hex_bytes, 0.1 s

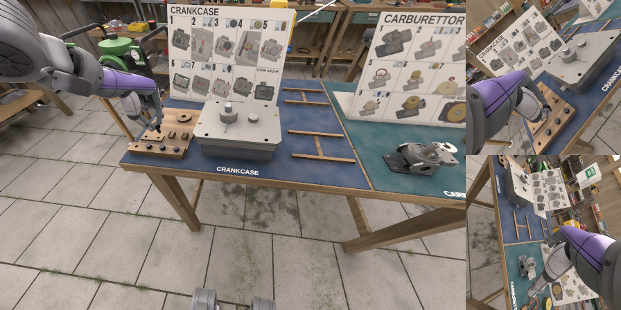R 413 109 109, 36 91 23, -54 0 84, 96, tips 15 -12 123, 21 106 124, 4 106 125, -13 107 122. L -182 235 292, 1 100 4, -44 4 -90, 2, tips 15 -33 124, 16 -56 125, 6 -45 63, -10 -43 55. Base. Camera 351, 0 77 63, 100 0 0

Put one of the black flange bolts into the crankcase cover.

8008008008008008000008008008008008008008008008008008008008827EF7D87F47EE635FFF800800800800800800800800800800800800800800800
